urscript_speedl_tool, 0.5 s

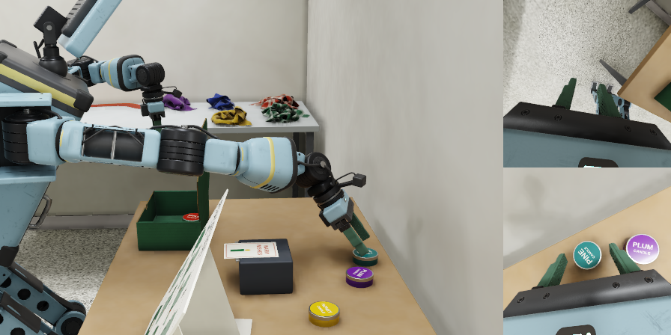R 253 532 1203, 58 80 -14, -22 -1 -98, 79. L -313 420 1820, 7 100 2, 30 0 -95, 40. Base. Camera 582, 0 28 96, 100 1 0

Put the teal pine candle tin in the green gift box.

speedl(in_tool([-0.033, -0.001, 0.046, 0.00, 0.00, 0.00]), a=5) # right
rq_move(71) # right
speedl(in_tool([0.000, 0.000, 0.000, 0.00, 0.00, 0.00]), a=5) # left
rq_move(162) # left
set_base([0.000, 0.000, 0.000])
